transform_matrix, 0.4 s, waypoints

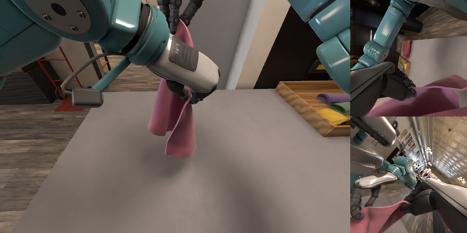R 490 1 1235, -16 33 -93, -40 84 36, 0, tips 18 39 126, 22 51 126, 7 48 125. L 422 -34 1122, 56 -9 -82, 16 99 0, 0, tips 15 -37 125, 22 -50 125, 4 -48 125. Base. Head 0 43. Camera 185 0 1285, 73 0 -68, 0 -100 0
right matrix: -0.901 -0.404 -0.156 0.490 -0.433 0.839 0.328 0.001 -0.002 0.363 -0.932 1.235; gripper: 0.000; thumb: 0.018 0.039 0.126; index: 0.022 0.051 0.126; middle: 0.007 0.048 0.125
left matrix: -0.814 0.159 0.559 0.422 0.131 0.987 -0.090 -0.034 -0.566 0.000 -0.824 1.122; gripper: 0.000; thumb: 0.015 -0.037 0.125; index: 0.022 -0.050 0.125; middle: 0.004 -0.048 0.125
base: 0.000 0.000 0.000
head: 0.000 0.749

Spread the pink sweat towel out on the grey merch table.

right matrix: -0.928 -0.351 -0.128 0.504 -0.374 0.870 0.321 0.008 -0.001 0.346 -0.938 1.226; thumb: 0.019 0.076 0.107; index: 0.019 0.027 0.113; middle: 0.005 0.037 0.118
left matrix: -0.922 0.131 0.365 0.408 0.121 0.991 -0.049 -0.022 -0.368 -0.001 -0.930 1.135; thumb: 0.019 -0.074 0.108; index: 0.017 -0.026 0.113; middle: 0.005 -0.038 0.119
